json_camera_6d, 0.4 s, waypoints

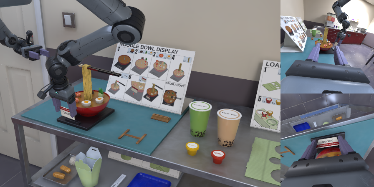R -305 70 1310, 3 81 59, -88 -26 41, 69. L -485 -191 1584, 74 28 -62, -68 29 -68, 46. Base. Camera 1556, 1 -91 -40
{"right": {"position": [-0.305, 0.070, 1.310], "rotation": [-0.483, 0.532, -0.696, -0.875, -0.262, 0.406], "gripper": 0.069}, "left": {"position": [-0.485, -0.191, 1.584], "rotation": [0.005, -0.915, -0.402, -0.676, 0.293, -0.676], "gripper": 0.046}, "base": [0.000, 0.000, 0.000]}

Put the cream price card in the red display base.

{"right": {"position": [-0.301, 0.072, 1.325], "rotation": [-0.482, 0.532, -0.696, -0.875, -0.262, 0.406], "gripper": 0.059}, "left": {"position": [-0.485, -0.191, 1.584], "rotation": [0.005, -0.915, -0.403, -0.676, 0.294, -0.676], "gripper": 0.046}, "base": [0.000, 0.000, 0.000]}
